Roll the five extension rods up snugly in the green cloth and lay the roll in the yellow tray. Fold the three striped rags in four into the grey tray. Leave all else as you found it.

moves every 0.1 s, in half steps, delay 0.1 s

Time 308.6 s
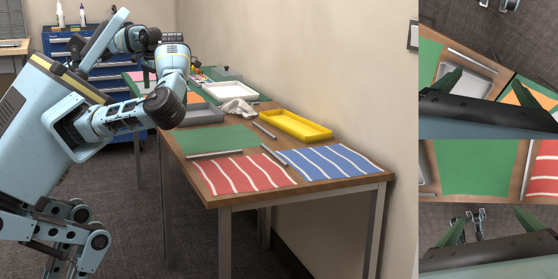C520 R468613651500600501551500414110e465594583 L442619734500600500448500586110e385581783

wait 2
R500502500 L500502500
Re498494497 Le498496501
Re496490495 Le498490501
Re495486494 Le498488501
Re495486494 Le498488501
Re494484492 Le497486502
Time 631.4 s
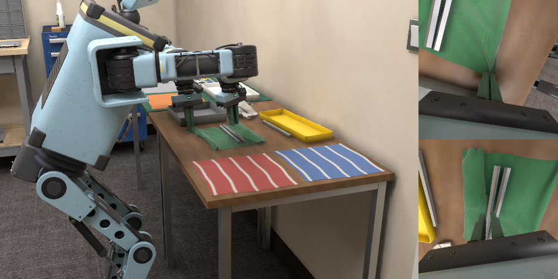C520 R522638681511599505428512432012e521566604 L479647698511597478410500457002e445582780

R505498503496478501500e498492507
R505500503496478501504
R505500503497480502500
R504502502497480502500
R505498503498478501500
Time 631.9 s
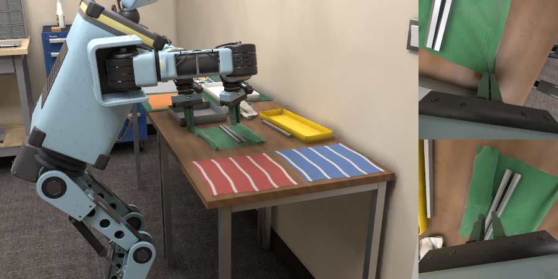C520 R523638682508600504442508419016e521565605 L479648698511597478410500457002e445582780

R505498503497478500504
R505500503496478501500
R507500505497478502500
R507500505497478502500
R507500502498480501500
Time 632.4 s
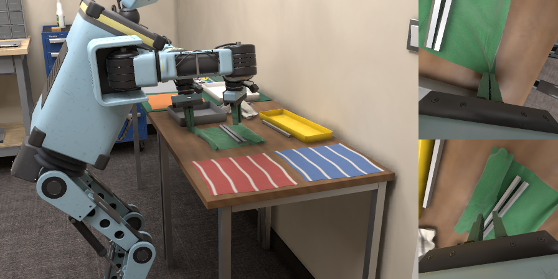C520 R525638683506600502460505408020e520566607 L479647698511597478410500457002e445582780

R507500502498480501500
R508500504500478503504
R508500507500478503500
R507502505498478501500
R507502505498480501500
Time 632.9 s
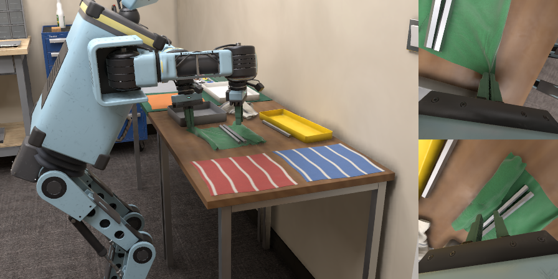C520 R527638684504600502479503402024e520567608 L479647698511597478410500457002e445582780

R508502504498480501500
R508502504498478501500
R508502504498478501503
R508502504500478503500
R508502504500478503500
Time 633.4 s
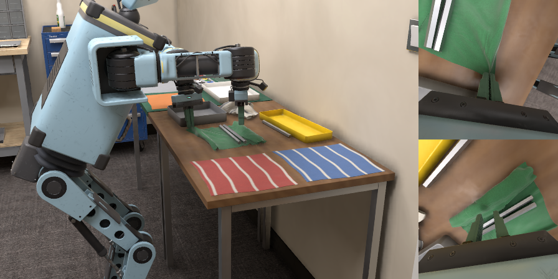C520 R529638685503600501499501400027e520568609 L479647698511597478410500457002e445582780

R507504505498478501500
R507504505498480501503
R505504503498480501500
R505506503498478501500
R504512505498480501500
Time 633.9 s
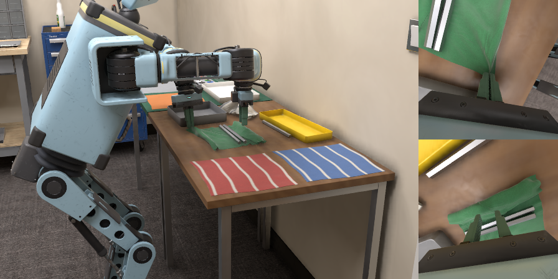C520 R531639686501600500519500402030e519569611 L479647698511597478410500457002e445582780

R502518503500482500500
R503520500500486500500
R503516500500490500500
R501510502
hold
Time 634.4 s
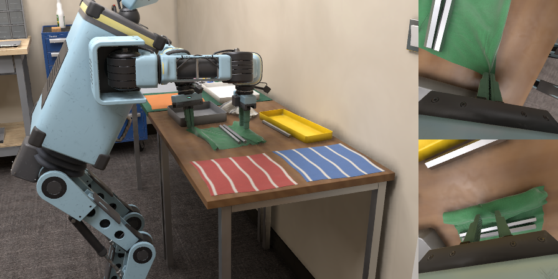C520 R531643687500600500532500405030e519572613 L479647698511597478410500457002e445582780

hold
hold
R500502500
R500504500
R500504500
R500504500
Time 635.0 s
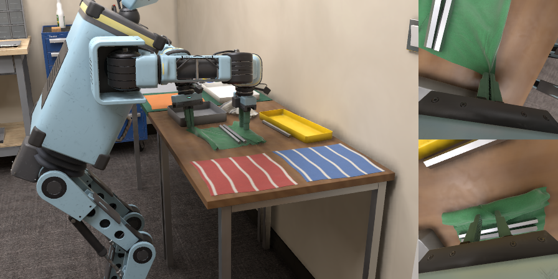C520 R531644687500600500532500405030e518572613 L479647698511597478410500457002e445582780

R500504500500500500494
R500506500
R500506500
hold
R499506498500500500495
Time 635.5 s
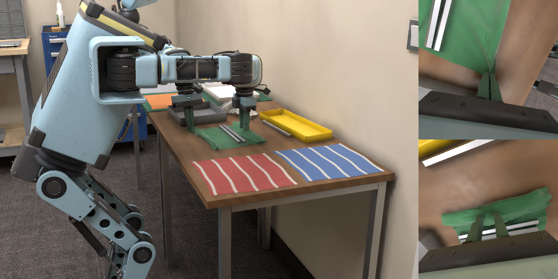C520 R531645687500600500532500405024e518573613 L479647698511597478410500457002e445582780

hold
R502504499
hold
R500504500498500501495
hold
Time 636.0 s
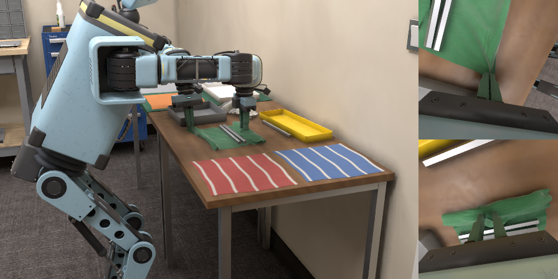C520 R531645687500600500532500405014e518573613 L479647698511597478410500457002e445582780

R499504498500500500500
hold
R502504499500500500496
hold
hold
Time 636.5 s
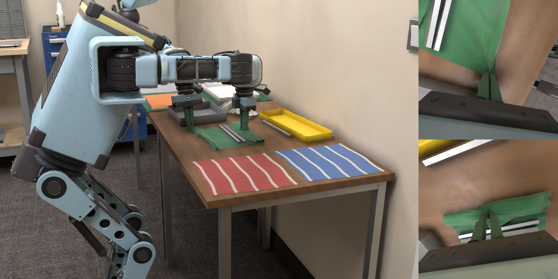C520 R531645687500600500532500405011e519573613 L479647698511597478410500457002e445582780

hold
hold
hold
hold
hold
hold
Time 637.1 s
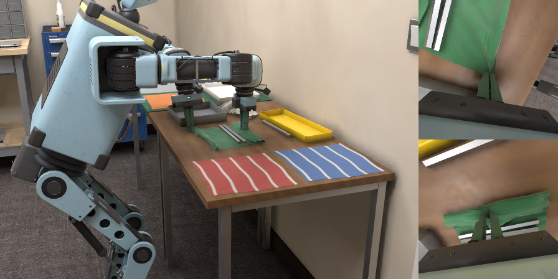C520 R531645687500600501532500405011e519573613 L479647698511597478410500457002e445582780

R499506498
hold
hold
R502504499
hold
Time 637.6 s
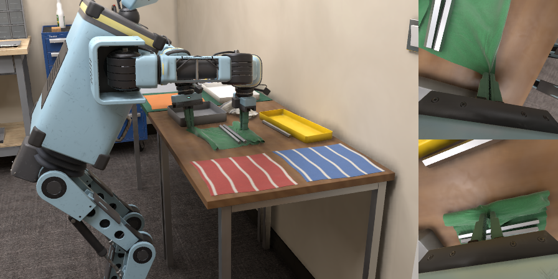C520 R531645687500600501532500405011e519573613 L479647698511597478410500457002e445582780

hold
hold
hold
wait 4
R500506500
hold
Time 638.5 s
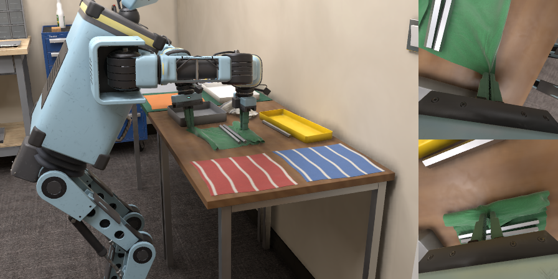C520 R531645687500600501532500405011e518573613 L479647698511597478410500457002e445582780

hold
R499504498
hold
R502504499
hold
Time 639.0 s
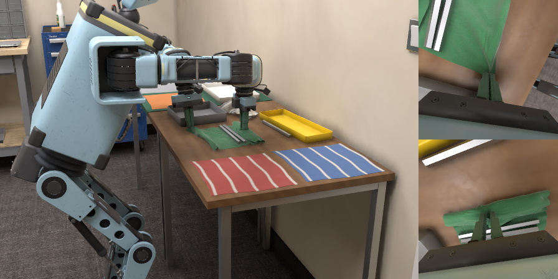C520 R531645687500600500532500405010e519573613 L479647698511597478410500457002e445582780

hold
hold
hold
R499506498
hold
hold
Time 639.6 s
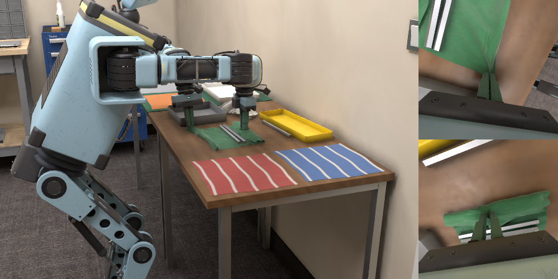C520 R531645687500600501532500405010e519573613 L479647698511597478410500457002e445582780

R502504499
hold
hold
hold
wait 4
R500506500
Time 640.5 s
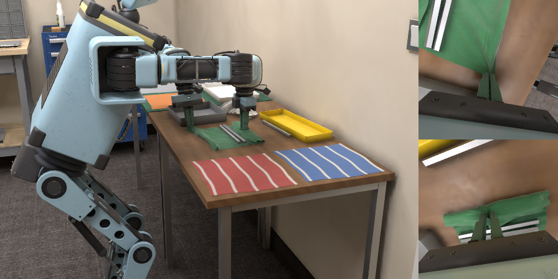C520 R531645687500600501532500405010e519573613 L479647698511597478410500457002e445582780

hold
hold
R500504497
hold
hold
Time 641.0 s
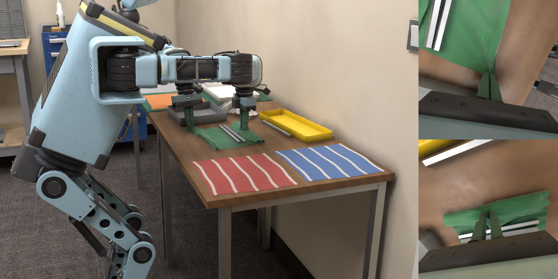C520 R531645687500600500532500405010e519573612 L479647698511597478410500457002e445582780

R500504500
hold
R500504500500500500497
R502504499500500500497
R502504499500500500497
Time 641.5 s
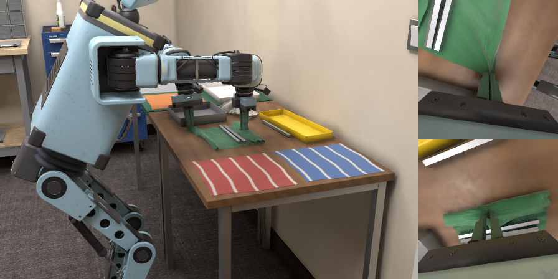C520 R531645687500600501532501405005e519573613 L479647698511597478410500457002e445582780

hold
R499506498498500501495
hold
hold
R502504499
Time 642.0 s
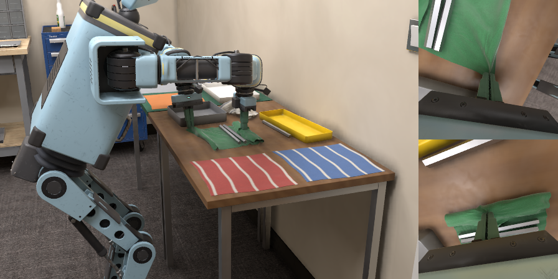C520 R531645687500600500532500405002e518573613 L479647698511597478410500457002e445582780

hold
hold
hold
hold
hold
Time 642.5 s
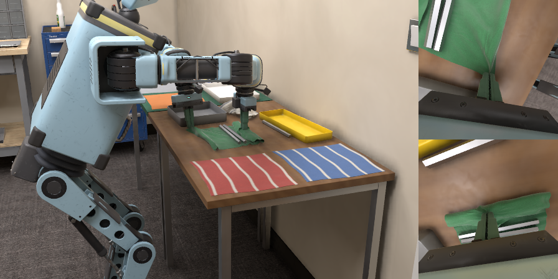C520 R531645687500600500532500405002e518573613 L479647698511597478410500457002e445582780

hold
R502498499
R503492498
R506482498
R509474498499500498500
R507476499
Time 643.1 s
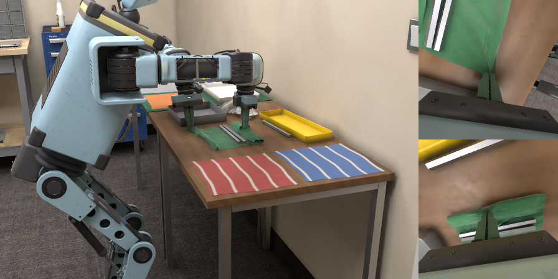C520 R532642686500600500532500405002e519571612 L479647698511597478410500457002e445582780

R506482501
hold
R502496499
hold
hold
